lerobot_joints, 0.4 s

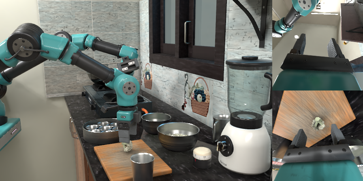R joints 1 50 75 -24 57 33, 748 -320 83, 0 0 -100, 35 94 0, 75. L joints -9 57 53 85 78 -125, 764 -58 319, 1 -98 19, 96 6 26, 66. Camera 725 -1323 465, 6 98 -20, 100 -6 -2
{"right_j1.pos": 0.8, "right_j2.pos": 50.0, "right_j3.pos": 74.8, "right_j4.pos": -24.3, "right_j5.pos": 57.3, "right_j6.pos": 33.1, "right_grip.pos": 79, "left_j1.pos": -9.0, "left_j2.pos": 57.3, "left_j3.pos": 53.4, "left_j4.pos": 84.8, "left_j5.pos": 78.3, "left_j6.pos": -124.7, "left_grip.pos": 71}

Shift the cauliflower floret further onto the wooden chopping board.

{"right_j1.pos": 1.9, "right_j2.pos": 52.8, "right_j3.pos": 75.3, "right_j4.pos": -25.2, "right_j5.pos": 54.0, "right_j6.pos": 34.3, "right_grip.pos": 74, "left_j1.pos": -9.0, "left_j2.pos": 57.3, "left_j3.pos": 53.4, "left_j4.pos": 84.8, "left_j5.pos": 78.3, "left_j6.pos": -124.7, "left_grip.pos": 71}
